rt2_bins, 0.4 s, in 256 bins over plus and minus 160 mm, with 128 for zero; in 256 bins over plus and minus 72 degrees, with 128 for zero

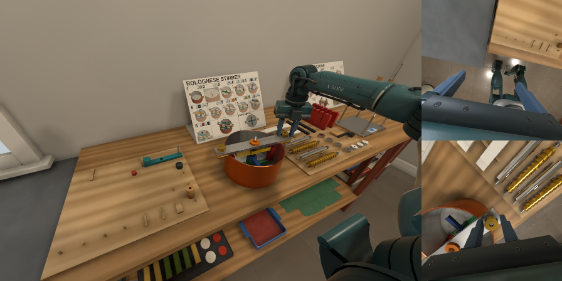R 466 -506 138, -1 0 -100, -52 -86 0, 36. L 291 248 310, 0 0 -100, 0 -100 0, 110. Base. Head -24 36. Camera 109 -36 480, 74 -33 -59, -41 -91 0

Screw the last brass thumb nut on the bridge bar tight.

0 128 129 128 129 128 215 172 128 128 128 128 128 128 0 128 128 128 128 128
